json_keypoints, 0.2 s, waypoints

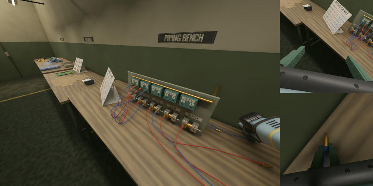R 540 -709 867, 7 -57 -82, -99 -11 -1, 14. L 360 516 1251, 83 -9 -55, -11 -99 0, 110. Base. Camera 169 0 1405, 87 0 -49, 0 -100 0
{"right": {"points": [530.9, -639.6, 964.6, 556.8, -706.6, 866.9, 522.6, -710.4, 866.5]}, "left": {"points": [260.0, 526.1, 1317.1, 352.9, 451.0, 1251.0, 366.8, 580.3, 1251.6]}, "base": [0.0, 0.0, 0.000]}

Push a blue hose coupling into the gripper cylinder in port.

{"right": {"points": [530.8, -639.4, 964.2, 549.6, -707.1, 866.4, 529.6, -709.3, 866.2]}, "left": {"points": [260.1, 526.1, 1317.1, 353.0, 451.0, 1251.1, 366.9, 580.2, 1251.7]}, "base": [0.1, 0.0, 0.000]}
